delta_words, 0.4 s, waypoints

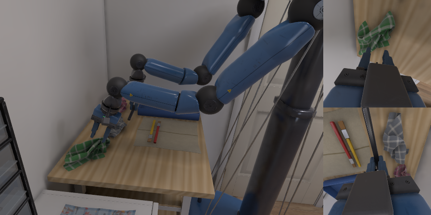R -106 465 933, -8 100 0, -99 -8 7, 12. L -214 485 700, -35 94 1, 93 35 -10, 37. Base. Camera 583, 3 44 90, 100 -6 0

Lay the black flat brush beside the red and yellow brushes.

R right 78 down 43 near 9 cw 1 tipright 2 close 4 L right 0 B500500500
